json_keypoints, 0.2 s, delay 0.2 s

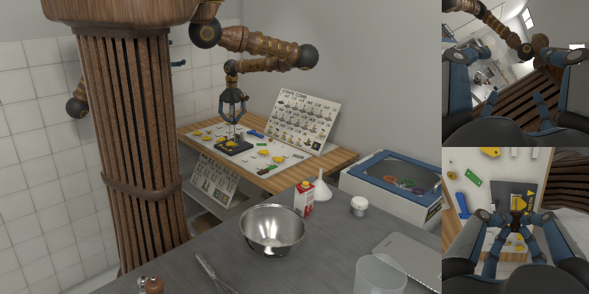R 455 -144 1047, 0 0 -100, -48 88 0, 24, tips 0 -22 176, 22 5 176, 4 22 176, -22 -5 176. L 258 93 1388, -25 -92 30, 38 19 90, 138, tips 0 79 179, 78 0 179, 0 -79 179, -78 0 179. Base. Camera -1034 -995 1714, 76 48 -44, 52 -85 -2
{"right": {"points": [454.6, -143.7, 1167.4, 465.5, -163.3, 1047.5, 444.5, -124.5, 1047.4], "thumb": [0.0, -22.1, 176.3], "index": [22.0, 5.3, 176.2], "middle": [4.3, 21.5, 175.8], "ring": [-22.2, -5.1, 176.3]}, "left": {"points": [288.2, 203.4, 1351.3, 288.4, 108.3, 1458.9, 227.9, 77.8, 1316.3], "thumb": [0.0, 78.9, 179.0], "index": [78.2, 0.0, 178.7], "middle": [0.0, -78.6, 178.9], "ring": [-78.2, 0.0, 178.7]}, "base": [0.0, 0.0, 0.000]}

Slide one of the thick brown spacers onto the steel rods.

{"right": {"points": [454.5, -143.7, 1155.2, 462.0, -156.9, 1035.2, 447.9, -131.0, 1035.1], "thumb": [0.0, -15.6, 172.6], "index": [10.5, -0.2, 170.0], "middle": [0.3, 10.5, 169.8], "ring": [-10.8, 0.5, 170.3]}, "left": {"points": [288.1, 203.2, 1351.3, 288.4, 108.1, 1459.1, 227.8, 77.6, 1316.2], "thumb": [0.0, 78.6, 179.0], "index": [78.6, 0.0, 178.7], "middle": [0.0, -78.5, 178.7], "ring": [-78.6, 0.0, 178.7]}, "base": [0.0, 0.1, 0.000]}
